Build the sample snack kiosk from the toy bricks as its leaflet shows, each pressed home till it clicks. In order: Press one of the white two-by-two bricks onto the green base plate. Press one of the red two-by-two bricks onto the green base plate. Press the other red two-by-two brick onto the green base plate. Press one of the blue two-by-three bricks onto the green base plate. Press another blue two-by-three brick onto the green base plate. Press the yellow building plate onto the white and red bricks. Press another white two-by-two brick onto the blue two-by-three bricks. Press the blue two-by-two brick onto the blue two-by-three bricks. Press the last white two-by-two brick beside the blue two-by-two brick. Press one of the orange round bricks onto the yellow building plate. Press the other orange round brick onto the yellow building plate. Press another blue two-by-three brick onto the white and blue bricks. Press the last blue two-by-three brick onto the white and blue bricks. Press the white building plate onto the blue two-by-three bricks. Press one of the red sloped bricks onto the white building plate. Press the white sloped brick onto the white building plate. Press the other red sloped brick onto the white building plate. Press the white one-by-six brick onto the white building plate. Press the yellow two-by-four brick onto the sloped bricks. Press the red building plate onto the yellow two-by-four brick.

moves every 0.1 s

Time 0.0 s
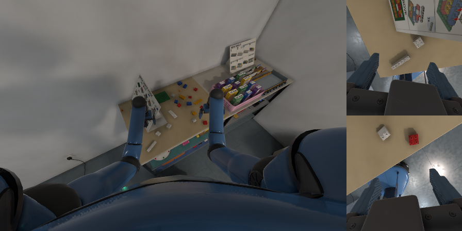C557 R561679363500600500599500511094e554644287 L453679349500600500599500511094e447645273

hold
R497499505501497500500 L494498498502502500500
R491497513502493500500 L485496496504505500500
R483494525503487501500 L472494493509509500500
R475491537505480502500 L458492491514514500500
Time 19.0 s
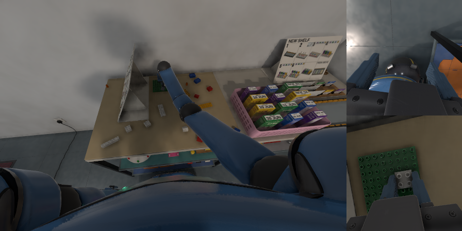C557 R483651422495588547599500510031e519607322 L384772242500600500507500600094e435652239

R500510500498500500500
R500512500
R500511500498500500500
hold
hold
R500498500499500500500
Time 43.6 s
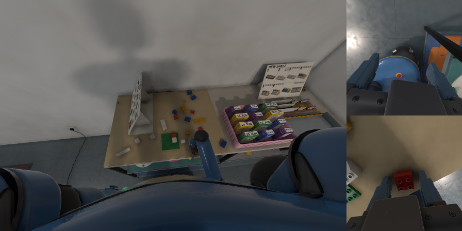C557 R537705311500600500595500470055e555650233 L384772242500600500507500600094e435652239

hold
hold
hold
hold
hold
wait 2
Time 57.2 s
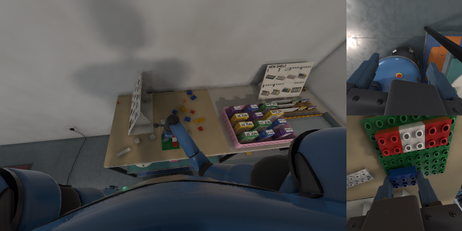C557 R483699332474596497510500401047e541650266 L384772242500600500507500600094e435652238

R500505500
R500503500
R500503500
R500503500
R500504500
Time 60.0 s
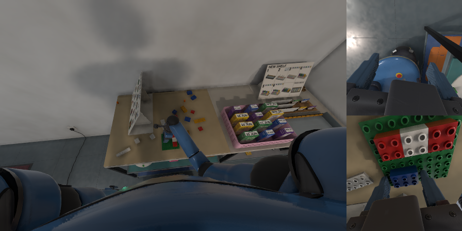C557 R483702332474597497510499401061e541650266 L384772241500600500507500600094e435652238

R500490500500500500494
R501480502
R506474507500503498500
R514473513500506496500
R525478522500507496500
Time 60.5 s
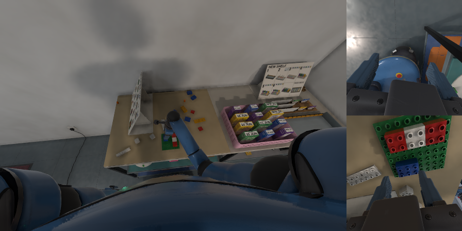C557 R486692335477597498506499400055e540649269 L384772242500600500507500600094e435652239

R534486531500508495500
R539492535500510494500
R540495536500511494500
R540498536500511493500
R539500536499511493500
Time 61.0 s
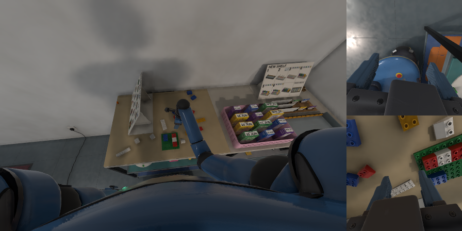C557 R505687352485599501489499401055e541646279 L384772241500600500507500600094e435652238

R539502536499510493500
R539504535500510494500
R536510532500509494500
R531516528499508495500
R520519518499506496500
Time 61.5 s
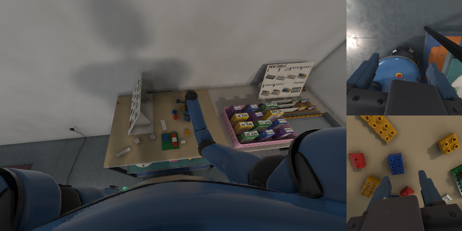C557 R527692371498600500469499405055e543641293 L384772241500600500507500600094e435652238

R509518508500504497500
R503511502
R500503500
hold
hold
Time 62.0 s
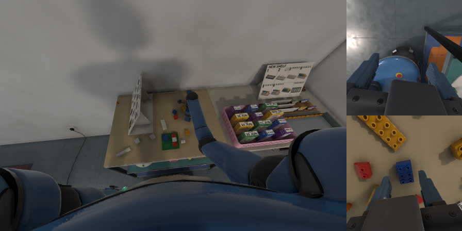C557 R529697374500600500466500406055e543640295 L384772242500600500507500600094e435652238

R499508499
R498516499
R499518499
R499515500
R500509500
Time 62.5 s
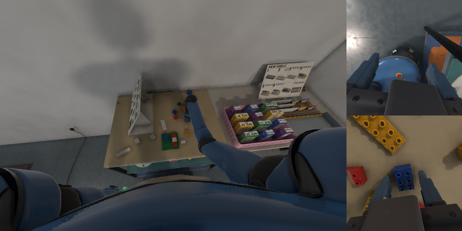C557 R529703373500600500466500406055e543640295 L384772241500600500507500600094e435652238

hold
hold
hold
R500500500500499500465
hold
hold
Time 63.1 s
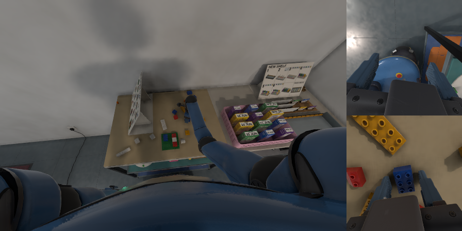C557 R529705373500600500467500406055e543640295 L384772242500600500507500600094e435652238

hold
hold
hold
hold
hold
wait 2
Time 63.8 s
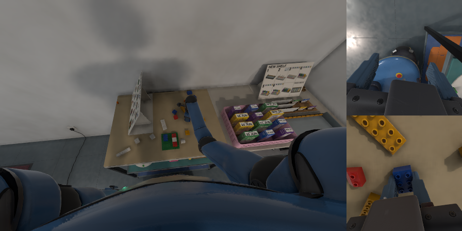C557 R529705373500600500467500406031e543640295 L384772242500600500507500600094e435652238

R500489500
R499479499500499500500
R497471496500492500500
R493468491500483500500
R485472481499475500500
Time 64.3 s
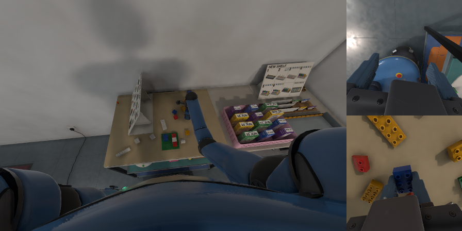C557 R528695372500600501475501403031e543641293 L384772241500600500507500600094e435652238

R477480470499470500500
R473487465500468500500
R471492463499466500500
R472495464499466500500
R473497465499466500500
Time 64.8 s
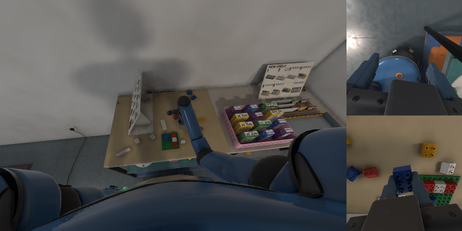C557 R515686356500600501533500406031e540646281 L384772242500600500507500600094e435652239

R474499466499466500500
R475500467500466500500
R475500467500466500500
R473501466499466500500
R472503464499466500500
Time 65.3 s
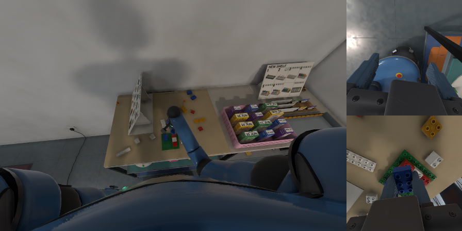C557 R499686335501600501587500450031e539649270 L384772242500600500507500600094e435652239

R471506463500467500500
R474512466500468501500
R478518472499471501500
R487520483499478500500
R494518492500486500500
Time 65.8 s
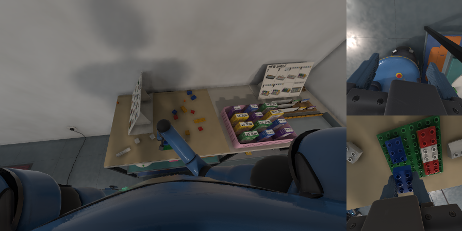C557 R486693320500600500600499504031e540650262 L384772242500600500507500600094e435652239

R498511498500493501500
hold
hold
hold
R501503500
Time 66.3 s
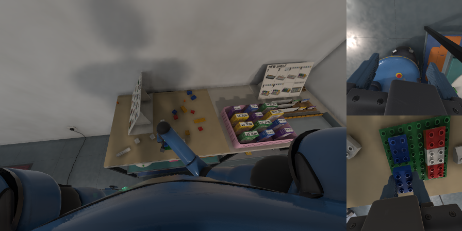C557 R486696319500600500599500510031e540651261 L384772242500600500507500600094e435652239

R501506500
R501509499
R501510500
R500509501
R500507501
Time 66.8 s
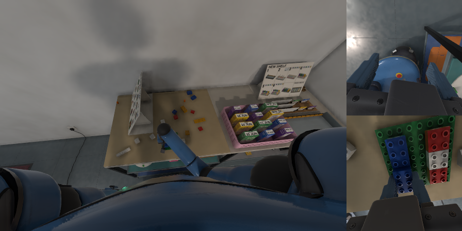C557 R486700319500600500599500510031e541651261 L384772242500600500507500600094e435652238

R500505501
R500503501
R500502501
R500502500
R500505500500499499500
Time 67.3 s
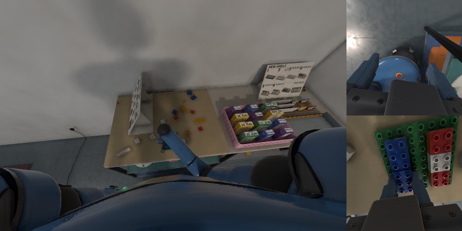C557 R486702320500600500599500510031e541651261 L384772242500600500507500600094e435652238

R500507500
R500510500499500499500
R500513500
hold
hold
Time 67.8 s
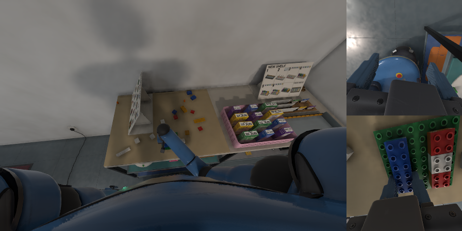C557 R486703320501600500599499510031e539651263 L384772242500600500507500600094e434652239

R500505500499500500515
R500501500500500500514
R500499500
hold
hold
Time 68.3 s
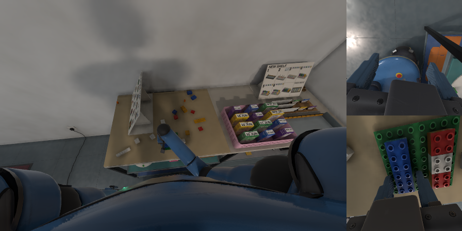C557 R486703319501600500599499510045e540651261 L384772241500600500507500600094e435652238

hold
hold
R500500500
hold
hold
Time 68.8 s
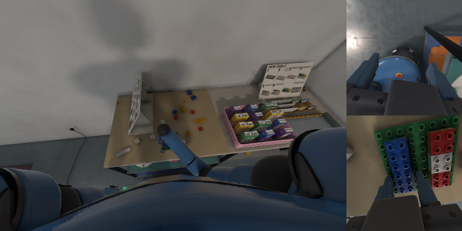C557 R486703319501600500599499510045e540651261 L384772241500600500507500600094e435652238

R500490500500501500495
R502479501500503500500
R509472507500509500500
R519470515500516500500
R532475525500520500500
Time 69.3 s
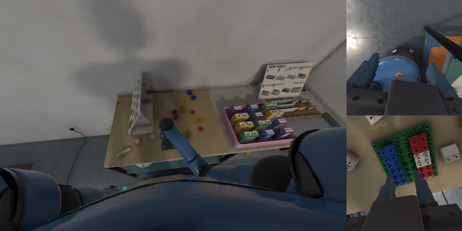C557 R492691324500600501600500493040e540650263 L384772242500600500507500600094e435652239

R543483533500523500500
R549489537500526500500
R551492538501527499500
R551495538501528499500
R551497539500530499500
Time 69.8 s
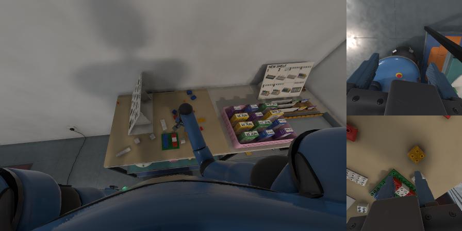C557 R516686342500600501587500450040e543649270 L384772242500600500507500600094e435652238

R551499539500530499500
R551501538500529500500
R551504539500527500500
R550507538500526499500
R544513533500524499500
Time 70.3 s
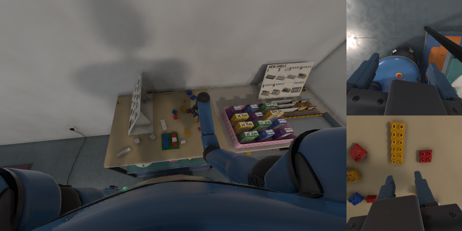C557 R546688365500600499545499411040e549645285 L384772241500600500507500600094e435652238

R535519526501520500500
R522522516501515500500
R510521507501511500500
R502513502
R500505500
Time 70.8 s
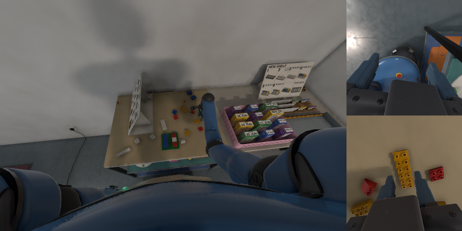C557 R554697371500600500525500403040e552642291 L384772242500600500507500600094e435652238

hold
hold
R499506501500500500490
R499512501
R499513500
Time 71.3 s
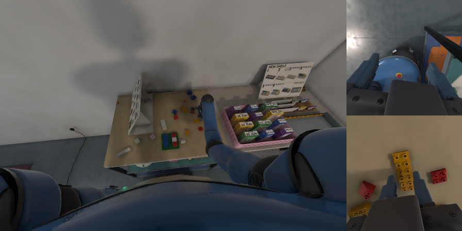C557 R554700371500600500525500403030e552642291 L384772242500600500507500600094e435652238

R500511499
R500508499
R500506500
R500505500
R500505500
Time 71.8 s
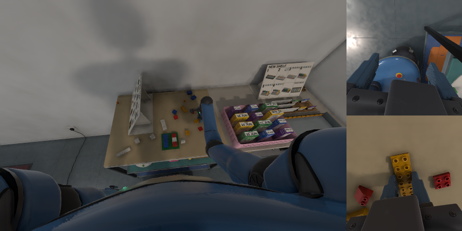C557 R554704371500600500525500403030e552642291 L384772242500600500507500600094e435652238

hold
hold
R500501500500500500484
hold
hold
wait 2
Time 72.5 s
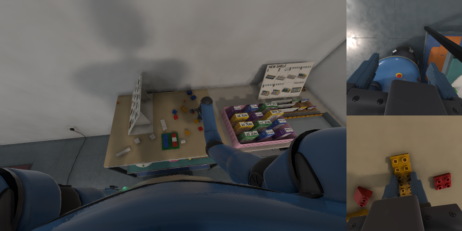C557 R554705371500600500525500403025e552642291 L384772242500600500507500600094e435652239

hold
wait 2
R500490500
R499479500500499500500
R494470496500493499500
R487466490500485499500
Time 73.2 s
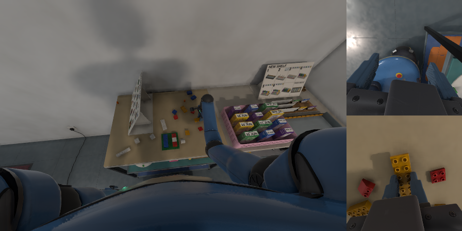C557 R553697370500600500530500405025e551643290 L384772241500600500507500600094e435652238

R474471478500478499500
R462479468499473499500
R455487463499469499500
R453492461500467500500
R454496461500466500500
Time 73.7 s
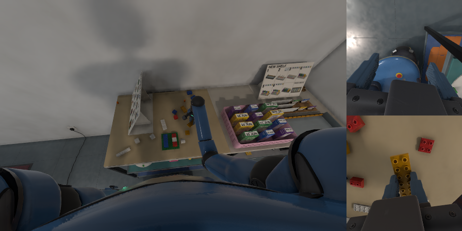C557 R533686354502600502573500432025e546648277 L384772242500600500507500600094e435652238

R454498462499465500500
R453500461499465501500
R453503461499467501500
R456509463498469500500
R462515468498473500500
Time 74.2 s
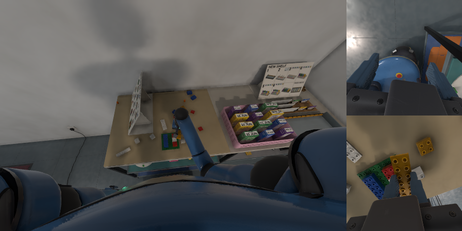C557 R508687334501600502599499488025e543650265 L384772242500600500507500600094e435652239

R476520479498480501500
R489521490499486501500
R496513497499493501500
hold
R500500500
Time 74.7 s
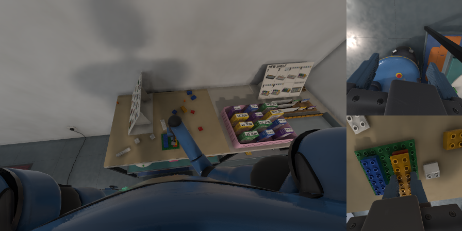C557 R501695328500600500600500510025e543651262 L384772241500600500507500600094e435652238

hold
hold
R500503500
R500505499
R500502499
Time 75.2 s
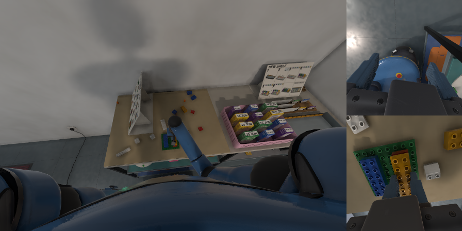C557 R501696328500600500600500510025e544651262 L384772242500600500507500600094e435652238

R500498500
R500500500
R500504500
R500505500
R500504500501500500500
